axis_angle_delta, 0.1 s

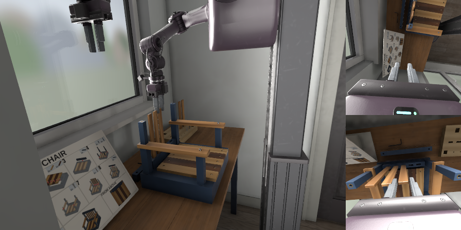R 390 -104 309, 1 0 -100, -15 -99 0, 34. L 456 191 581, 0 0 -100, -100 8 0, 22. Base. Camera 57 740 546, 29 -91 -29, -96 -28 -7

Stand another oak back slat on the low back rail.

right position: 0.1 -0.3 1.9
left position: 0.0 0.0 0.0
base: 0.0 0.0 0.0
